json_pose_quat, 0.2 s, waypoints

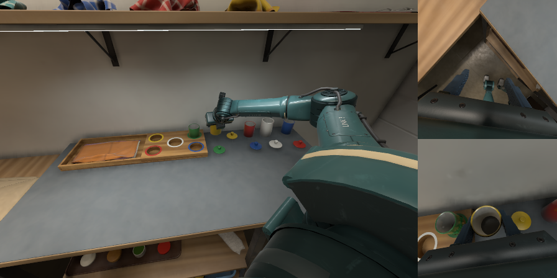R 573 -530 87, 60 -37 -71, -51 -86 2, 53. L 417 239 138, 14 0 -99, 0 -100 0, 80. Base. Head -42 36. Camera 95 -58 484, 60 -54 -59, -67 -74 0
{"right": {"position": [0.573, -0.530, 0.087], "rotation": [0.107, 0.893, -0.240, 0.365], "gripper": 0.053}, "left": {"position": [0.417, 0.239, 0.138], "rotation": [0.000, -0.998, -0.002, -0.070], "gripper": 0.080}, "base": [0.000, 0.000, 0.000], "head": [-0.732, 0.627]}

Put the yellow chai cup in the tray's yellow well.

{"right": {"position": [0.548, -0.503, 0.102], "rotation": [0.104, 0.895, -0.232, 0.366], "gripper": 0.048}, "left": {"position": [0.417, 0.239, 0.139]}}
